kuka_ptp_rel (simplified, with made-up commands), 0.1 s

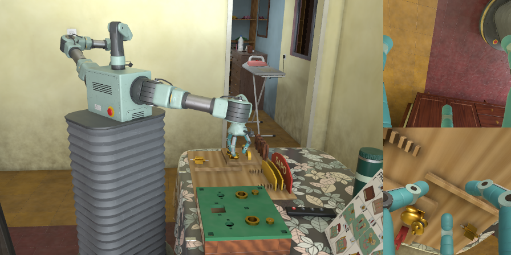R joints 73 73 -83 113 -129 100 50, 403 -404 122, -1 0 -100, -76 66 0, 55, tips 0 -36 146, 31 18 146, -31 17 147. L joints -4 115 6 104 -97 102 -107, 361 502 338, 0 0 -100, 0 -100 0, 142, tips 0 82 147, 71 -41 147, -71 -41 147. Torso joints 370. Base. Camera -886 -1298 737, 70 65 -30, 68 -73 1

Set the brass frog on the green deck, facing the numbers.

R: PTP_REL {A1 0.57, A2 -4.11, A3 -0.44, A4 -3.33, A5 -0.29, A6 0.19, A7 1.06}
R: GRIP(54.8)
